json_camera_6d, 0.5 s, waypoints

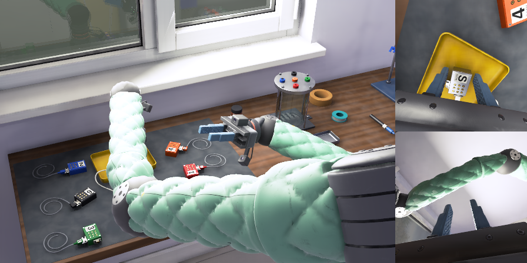R 28 5 1295, -83 4 -56, 53 42 -74, 36. L -201 74 1505, -1 82 57, 65 44 -62, 50. Camera 951, 0 -82 -58
{"right": {"position": [0.028, 0.005, 1.295], "rotation": [-0.208, 0.909, 0.362, 0.525, 0.416, -0.743], "gripper": 0.036}, "left": {"position": [-0.201, 0.074, 1.505], "rotation": [0.761, -0.369, 0.533, 0.648, 0.441, -0.621], "gripper": 0.050}}

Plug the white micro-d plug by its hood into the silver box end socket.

{"right": {"position": [0.028, 0.004, 1.294], "rotation": [-0.208, 0.909, 0.362, 0.525, 0.416, -0.742], "gripper": 0.036}, "left": {"position": [-0.202, 0.014, 1.461], "rotation": [0.760, -0.371, 0.533, 0.649, 0.439, -0.621], "gripper": 0.050}}
